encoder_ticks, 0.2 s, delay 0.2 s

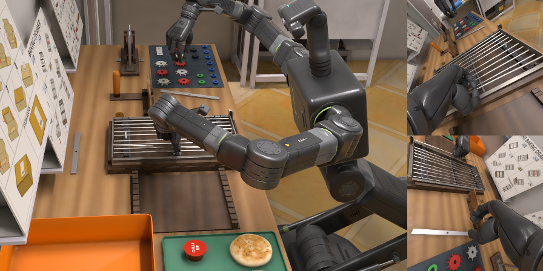R joints 125 76 -82 102 115 -81 -19, 473 -332 971, 0 0 -100, 63 77 0, 22, tips 15 28 124, 24 65 125, 6 65 125, -10 40 66, -21 40 59. L joints 117 40 -93 87 130 -73 -43, 519 103 882, -15 0 -99, -1 100 0, 0, tips 18 -37 106, 19 -52 108, 7 -45 63, -10 -43 56, -22 -42 51. Torso joints 130. Base. Camera 639 1454 1803, -12 -83 -54, -99 11 5
3473,2914,1117,3211,3353,1122,1828,22,15,28,124,24,65,125,6,65,125,-10,40,66,-21,40,59,3374,2499,984,3035,3528,1222,1558,0,18,-37,106,19,-52,108,7,-45,63,-10,-43,56,-22,-42,51,130,0,0,2048

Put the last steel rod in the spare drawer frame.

3473,2914,1117,3211,3353,1122,1828,22,15,28,124,24,65,125,6,65,125,-10,41,65,-22,39,59,3344,2493,984,3030,3522,1232,1547,0,18,-41,104,20,-48,105,7,-45,63,-10,-43,56,-21,-42,51,130,0,0,2048
